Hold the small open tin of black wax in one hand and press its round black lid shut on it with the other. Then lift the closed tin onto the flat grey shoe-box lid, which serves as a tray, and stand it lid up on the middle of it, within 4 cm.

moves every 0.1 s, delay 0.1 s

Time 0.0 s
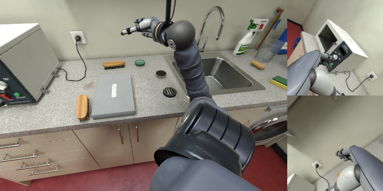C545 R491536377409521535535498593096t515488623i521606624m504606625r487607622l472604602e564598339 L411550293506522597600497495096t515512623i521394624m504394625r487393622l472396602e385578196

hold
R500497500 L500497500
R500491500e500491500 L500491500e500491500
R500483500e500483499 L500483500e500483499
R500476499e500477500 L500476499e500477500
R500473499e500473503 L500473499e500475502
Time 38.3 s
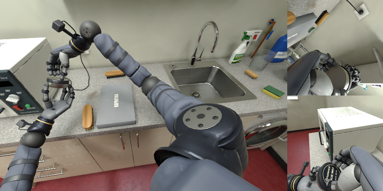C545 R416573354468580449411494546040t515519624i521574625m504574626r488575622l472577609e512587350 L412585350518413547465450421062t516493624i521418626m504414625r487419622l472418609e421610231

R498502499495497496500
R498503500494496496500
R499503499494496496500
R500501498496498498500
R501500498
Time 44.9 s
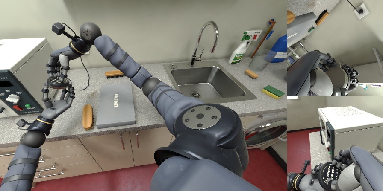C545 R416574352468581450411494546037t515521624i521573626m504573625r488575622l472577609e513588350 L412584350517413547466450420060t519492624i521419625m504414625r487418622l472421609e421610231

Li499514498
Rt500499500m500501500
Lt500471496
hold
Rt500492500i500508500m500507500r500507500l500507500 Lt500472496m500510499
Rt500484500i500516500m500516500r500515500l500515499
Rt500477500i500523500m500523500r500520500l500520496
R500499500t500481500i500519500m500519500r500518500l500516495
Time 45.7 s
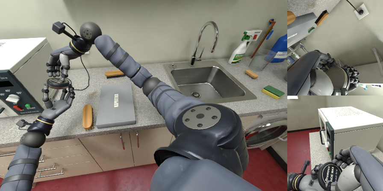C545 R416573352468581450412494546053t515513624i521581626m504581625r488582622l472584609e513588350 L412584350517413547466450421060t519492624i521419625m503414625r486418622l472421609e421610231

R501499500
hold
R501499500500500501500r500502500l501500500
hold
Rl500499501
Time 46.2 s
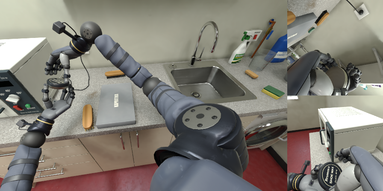C545 R417573352468580450412494546091t515494624i521600626m504599625r488599622l472600604e513588350 L412584350517413547466450421060t519492624i521419625m503414625r486418622l472421609e421610231

R501499500l499500500
hold
hold
R501499500l500502499
Lt501472496i499513498m501510499
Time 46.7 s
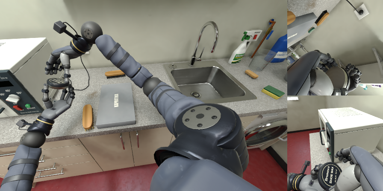C545 R417573353468580450412493546091t515494624i521600626m504600625r488600622l472596606e513588350 L412584350517413547466450421060t519492624i521419625m503414625r486418622l472421609e421610231

R500500499
R499503498
R498506497
R498508496
R498508496
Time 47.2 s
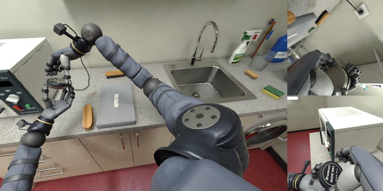C545 R416574352468580450412493546091t515494624i521600626m504600625r488600622l473598606e514589350 L412584350517413547466450421060t520492624i521419625m504415625r487419622l472421609e421610231

R498507496
R499505496
R499504497
hold
hold
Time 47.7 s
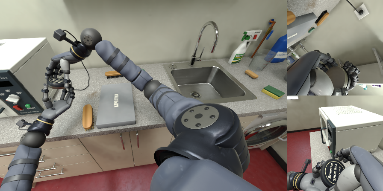C545 R416577350468580450412493546091t515494624i521600626m504600625r488600622l473598606e514591349 L412584350517413547466450421060t520492624i521419625m504415625r487419622l472421609e421610231

hold
R499501499502501500500t500508500i500493500m500492500r500493500l500492503
R499501499504501499500t500512500i500489500m500488500r500489500l500490503
R499500499t500511500m500488500r500489500l500495502
R500499499501500499500t500502500m500499500r500495500l499499500
Rt500507501i500501500m500499500l499505499
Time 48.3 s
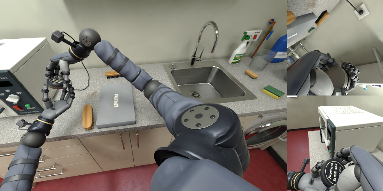C545 R415578350468582453412493547075t515502625i521591626m504593625r488592622l473587610e514591349 L412584350517413547466450421060t520492624i521419625m504415625r487419622l472421609e421610231

Rt500516501i500497501m500497500
Rt501522500i500493501m500494500
Ri500491501m501493500
Ri500490500m501491499r500498500l500501500
Rt500519499 Lt498472496
hold
R500498501r500497500
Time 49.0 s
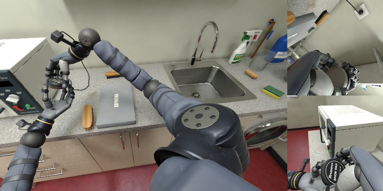C545 R415578350469582453412493547073t516504625i521591626m504593625r488589622l473590609e514590349 L412584350517413547466450421060t520492624i521419625m504415625r487419622l472421609e421610231

R500496501
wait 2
R501498501
hold
Lt498478498i499510499m500508499r501503499
Lt499493500i500503500m500503500r500501500
Lt500501500i500499500m500499500r500499500l500499500
Lt500502500i500498500m500498500r500498500l500497500
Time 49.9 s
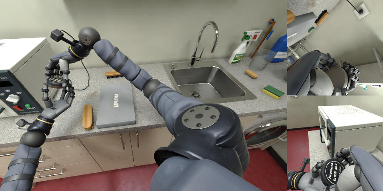C545 R415577350469582453412493547073t516504625i521590626m504593625r488588622l473590609e514590349 L412584350517413547466450421061t520492625i521419625m504414625r487419622l472421609e421610231

Lt500503500i500497500m500497500r500496500l500496500
Lt500504500i500496500m500496500r500495500l500495500
R500500499t499520499i499492501 Lt497511499i500487500m500489500r500487500l500484497
Lt496509500m500491500r501488500
Lt496505500m500495500
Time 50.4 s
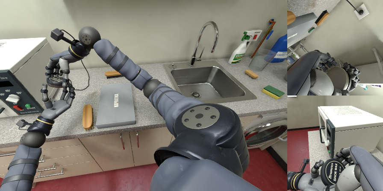C545 R416577351468582453412493547073t516504625i521591626m504593625r488588622l473590609e514590349 L412584350517413547466450421073t520498624i521412626m504408625r486412622l472413609e421610231

Lt497500500
R500499500
R502493503
R506487508 L499500498
R513486515501503499500 L495505491
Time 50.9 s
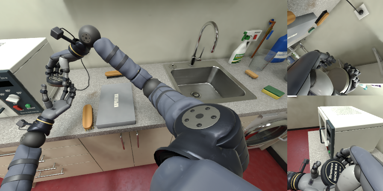C545 R416575352469582453412493547073t515504625i521591626m504593625r488588622l473590609e514589349 L412584350517413547466450421084t516503624i521404625m503403625r487403622l472403606e421610231

R521490520502508497500 L490509483500499501500
R527500521503512495500 L484506474498498504500e492511474
R530510519503515493500 L480500466497496509500
R530516515504517493500 L478497464496494513500
R528519512505517493500 L478495465495492515500
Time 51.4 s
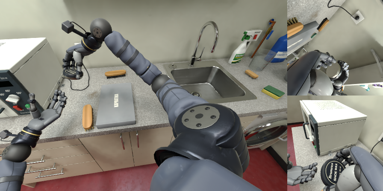C545 R429575362467587463423498563073t515504625i521591626m504593625r488588622l473590609e523586352 L404587338523417551474444421084t516503624i521404625m503403625r487403622l472403606e417615220

R525522511504516493500 L480493467494492515500
R524523510504516492500 L481491469494493515500
R523523509504517492500 L482491472495493514500
R522523508504517493500 L483492474496494512500
R521525507504517493500 L487493479497496509500
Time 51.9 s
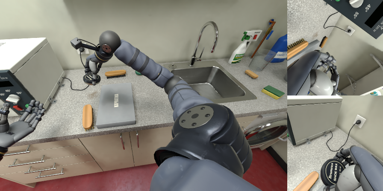C545 R443588369470593481446501584073t515504625i521591626m504593625r488588622l473590609e537588352 L394584322536431563502433426084t516503624i521404625m503403625r487403622l472403606e403611198

R520526507504517493500 L491494485498497506500
R519527507504516493500 L495497492
R519529507504516492500 L498499497500500501500
R518532506504517492500 L500500500
R517534506504517493500e505506496
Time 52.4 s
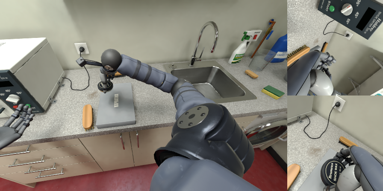C545 R453601373478597494472499596073t515504625i521591626m504593625r488588622l473590609e543590350 L390582316539436566510432428084t516503624i521404625m503403625r487403622l472403606e399607190

R516538505503514494500
R514539504503511495500
R510536503502506497500
R505530502
R502521500
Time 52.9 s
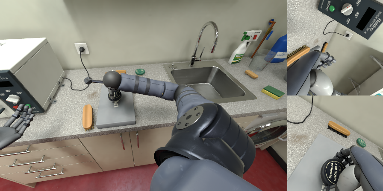C545 R461623376488599504495495600073t515504625i521591626m504593625r488588622l473590609e547595347 L390582316539436566510432428084t516503624i521404625m503403625r487403622l472403606e399607190

R500513499
R500507499
R500504500
hold
hold
